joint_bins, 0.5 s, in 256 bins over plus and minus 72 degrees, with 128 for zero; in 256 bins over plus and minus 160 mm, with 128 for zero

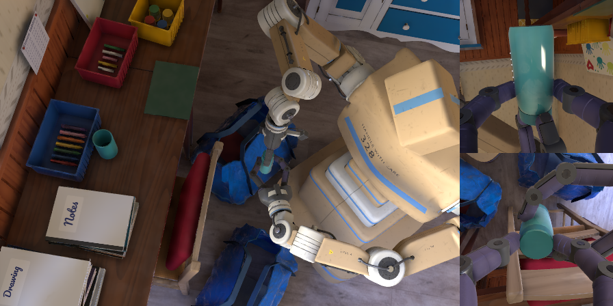R joints -29 146 74 112 -76 39 130, 384 -203 181, 13 14 -98, 74 65 19, 25, tips 0 -21 146, 0 21 146. L joints 94 -8 -75 52 -47 46 -40, 390 -197 154, -42 -88 -24, 90 -44 4, 28, tips 0 21 146, 0 -23 146. Torso joints 240. Camera 819 105 1508, -24 -26 -93, -82 58 5

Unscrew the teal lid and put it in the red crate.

127 127 129 128 128 128 114 20 128 132 125 128 125 125 128 128 128 128 128 128 128 26 128 128 128 128 128 128 128
